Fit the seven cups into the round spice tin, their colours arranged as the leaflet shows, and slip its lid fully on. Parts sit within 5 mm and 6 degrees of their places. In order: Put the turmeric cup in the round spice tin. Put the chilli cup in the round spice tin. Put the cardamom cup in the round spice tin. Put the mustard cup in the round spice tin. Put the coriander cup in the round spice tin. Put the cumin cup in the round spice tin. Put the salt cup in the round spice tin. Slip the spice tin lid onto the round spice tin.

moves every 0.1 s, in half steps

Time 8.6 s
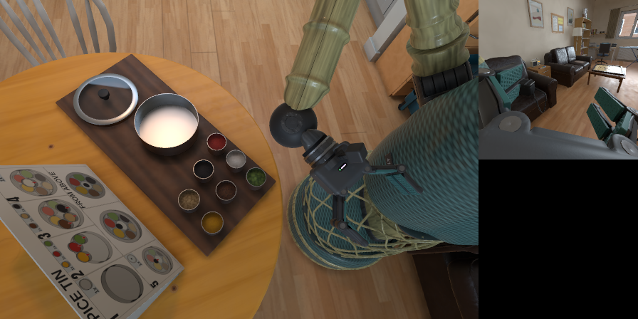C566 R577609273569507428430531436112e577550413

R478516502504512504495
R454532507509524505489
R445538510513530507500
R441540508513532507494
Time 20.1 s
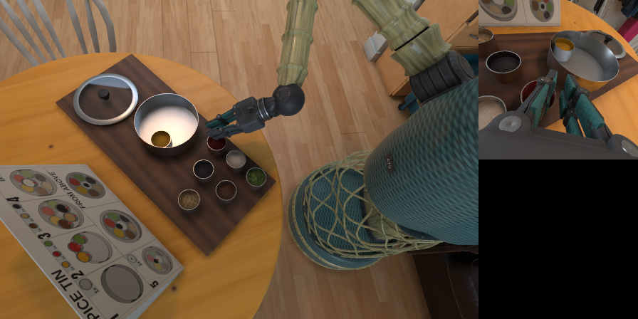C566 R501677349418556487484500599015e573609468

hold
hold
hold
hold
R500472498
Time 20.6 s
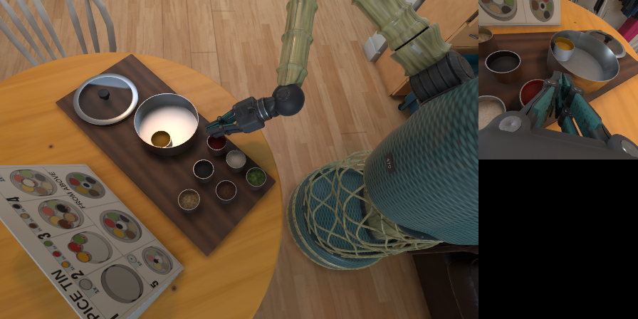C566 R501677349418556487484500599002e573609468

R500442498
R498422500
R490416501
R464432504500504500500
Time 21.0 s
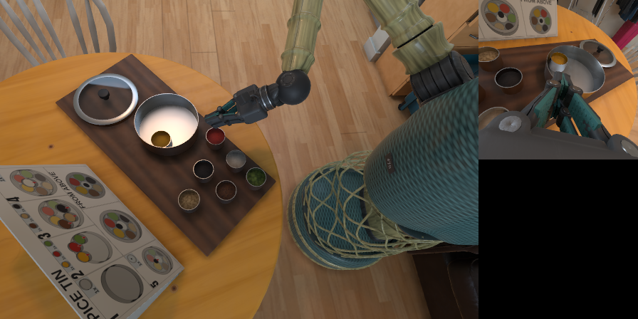C566 R500662349418556487484500599000e578601469

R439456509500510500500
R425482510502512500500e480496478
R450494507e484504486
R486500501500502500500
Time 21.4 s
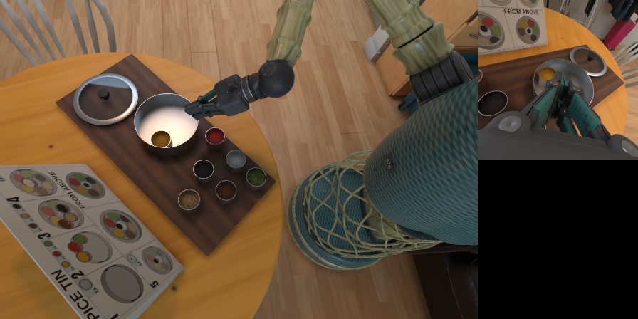C566 R487656351418556493491499600000e575598465

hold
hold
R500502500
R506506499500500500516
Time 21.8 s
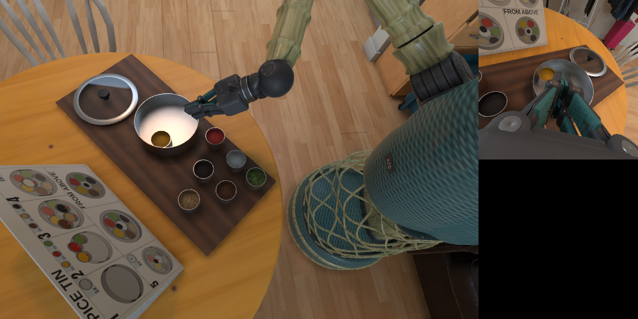C566 R487656351417556493491500600000e575598465

R524520501500498500500
R540536502500496500536
R549546503500496500500
R547544503500496500511
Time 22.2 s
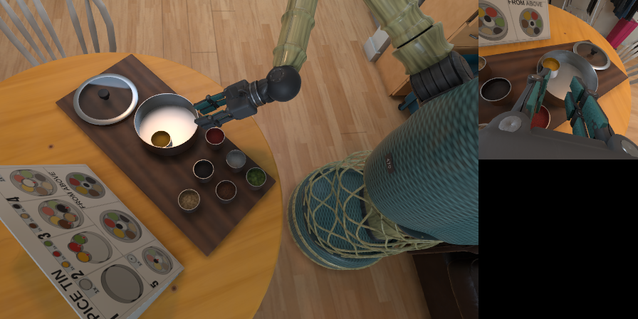C566 R495663351418556491489500599036e576602468

R534532502
R520520502
R510510501
R502502500
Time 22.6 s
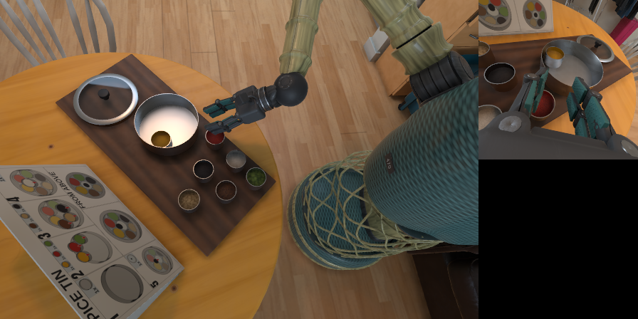C566 R500668352418556490488500599044e577604470

hold
hold
R500508502500500500477
R501518506500498500472
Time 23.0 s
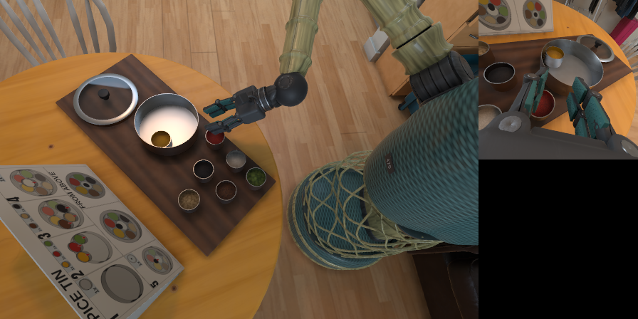C566 R500668352418556490488500599044e577605470

R499526508
R499528506
R500530502
R500526500
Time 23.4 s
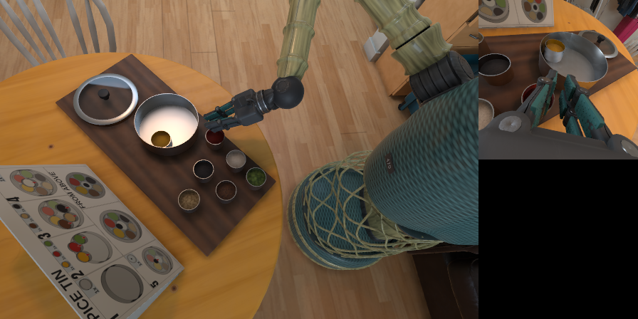C566 R500674353418556489487500599016e577608471

R500516500
hold
hold
R500500498500500500484
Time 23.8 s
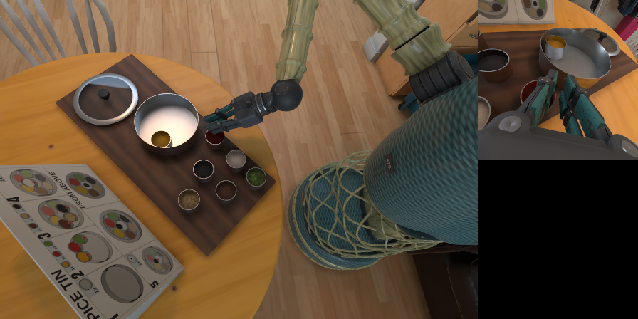C566 R500677353418556489487500599016e576609471

R500500498
hold
hold
hold
hold
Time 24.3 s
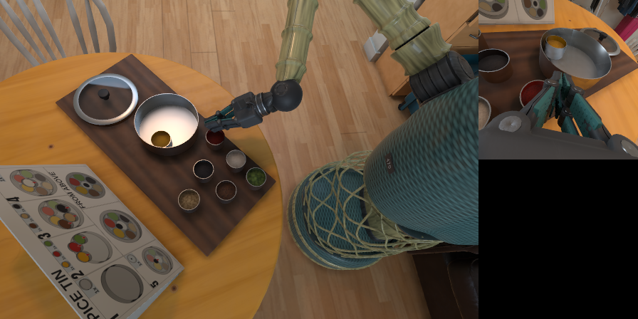C566 R500677353418556489487500599002e576609470

R500466500
R500434500
R494414501
R478412500500502500500
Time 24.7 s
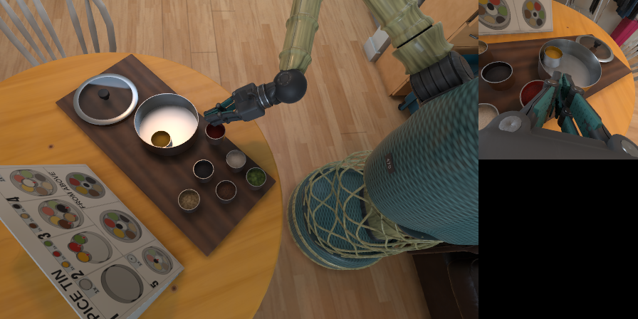C566 R499665354418556489487500599002e579603471

R446436504500508500500e496474484
R418466507500512500500
R404490508498514500500
R408500508500512502500
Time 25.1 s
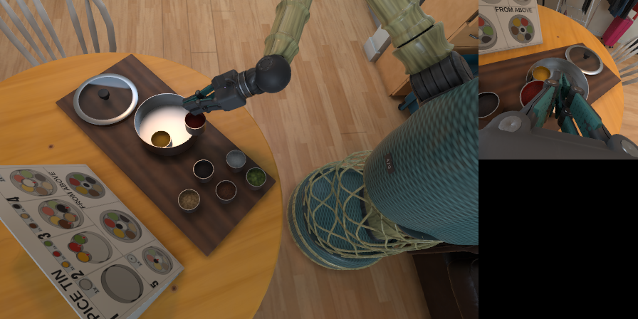C566 R483656355418557495495500600002e576599466

R430502505500508502500
R454502503500506502500
R480500502
hold
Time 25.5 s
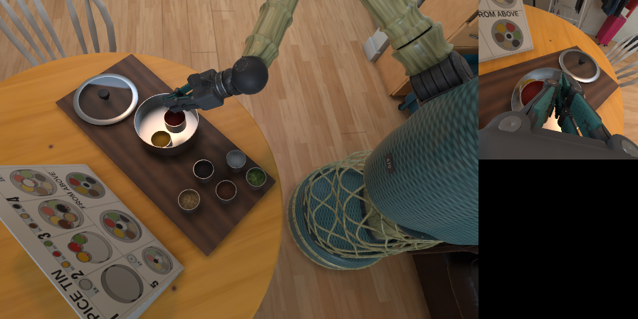C566 R472656356417556499499500600002e572599462

hold
hold
hold
R468500503
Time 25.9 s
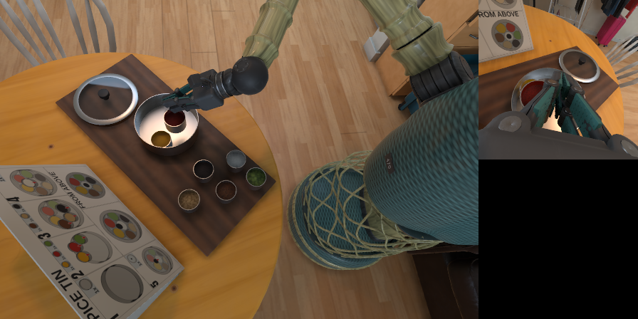C566 R471656356417556499499500600002e572599462

R435500511
R413502513
R411502513
R433514511
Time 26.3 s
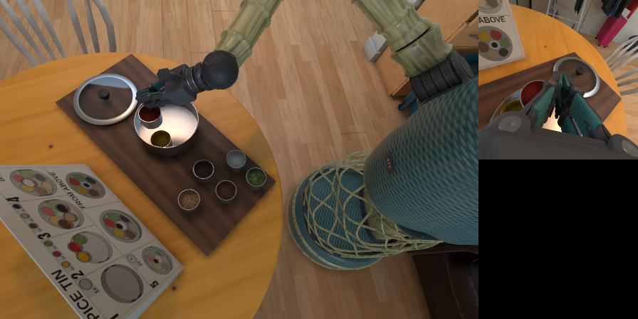C566 R455657359417556500499500600002e567600457

R462528506
R486538501
R496542500
R500548498
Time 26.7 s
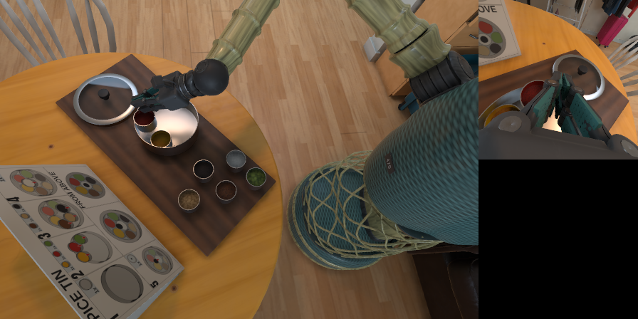C566 R450666360417556500499500600002e564604456

R502552498e488532499
R500544496e490530501
R499532494
R499518494
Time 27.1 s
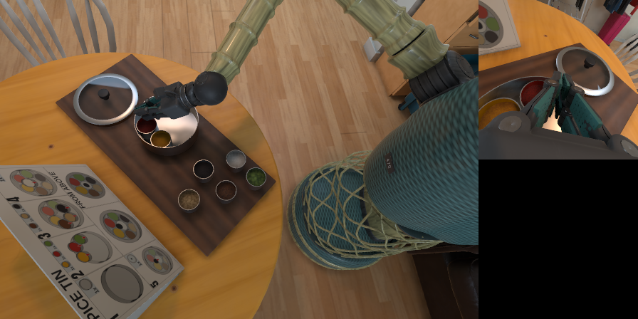C566 R450675359417556499499500600002e562610455

R500512496500500500510
R500504498500500498508
hold
hold
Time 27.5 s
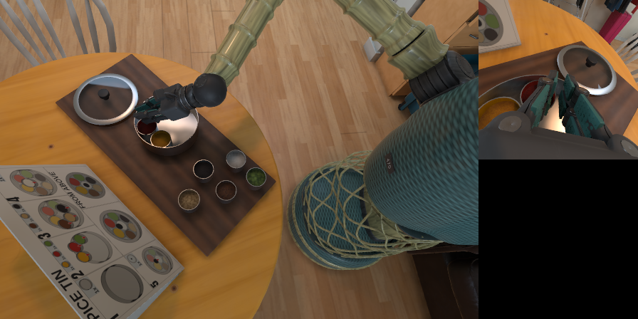C566 R449676359417556499499500600014e561611455

hold
hold
R502470498
R510442495
R534444480500496500500
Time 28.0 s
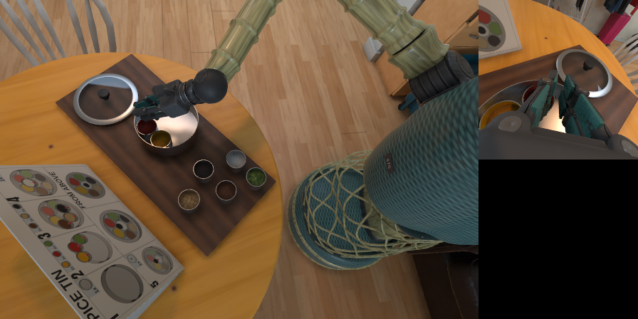C566 R450670358417556499499500600014e563607455

R559466466500492500503
R578486454500488500500
R589496446500486500504
R594502442500486500500
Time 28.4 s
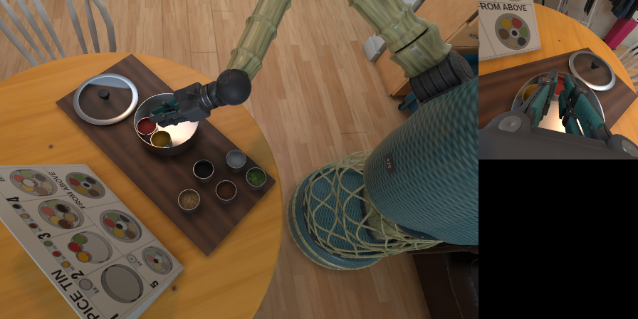C566 R466665349418556492491500600014e566603457

R595504444500488498506
R595504444500486498500
R594504442500486500500
R594504442500486500500e493498489
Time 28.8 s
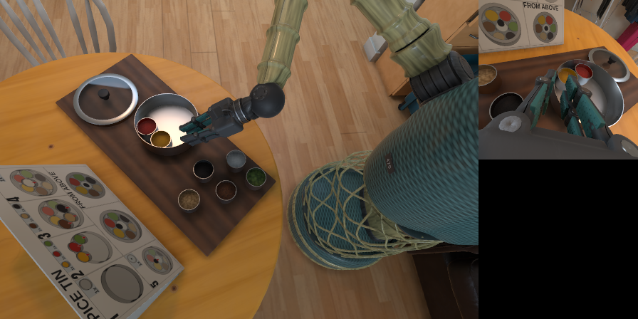C566 R487666337419556484481500598020e566601457

R592504442500486498503e491496487
R595506444502486498500e488492481
R595504444500486500500
R593504444500486500500
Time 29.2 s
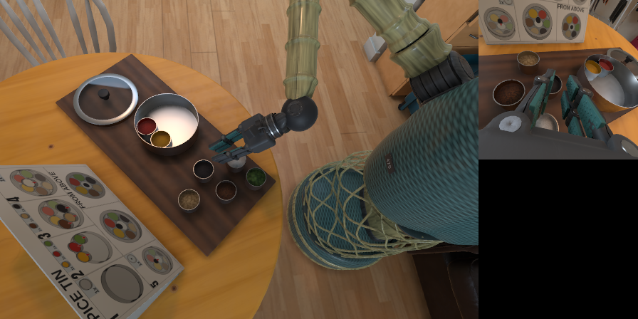C566 R508667324421556476471500596023e564600453

R594504442500486498500
R591504444500486498500
R585504449500488498503
R562502463500490498500
